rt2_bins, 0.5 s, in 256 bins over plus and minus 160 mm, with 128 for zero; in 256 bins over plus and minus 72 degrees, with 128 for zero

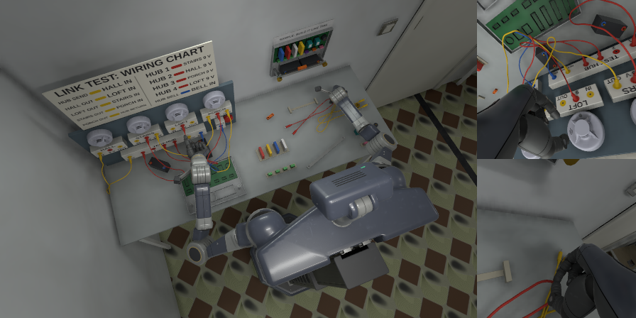R 640 -432 66, 0 0 -100, 71 -71 0, 0, tips 17 40 107, 19 52 108, 7 44 63, -10 41 57, -22 41 52. L 563 357 326, 99 11 0, -3 26 97, 16, tips 15 -25 125, 15 -69 125, 6 -44 74, -10 -40 66, -22 -39 60. Base. Camera -17 310 1474, 34 -10 -93, -35 -94 -3

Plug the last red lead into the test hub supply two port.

0 127 140 180 128 128 128 254 128 128 128 128 128 128 128 128 128 127 129 127 128 128 128 128 128 128 128 128 128 212 128 128 128 128 128 128 128 128 128 128 128 128 128 128 128 128 128 128
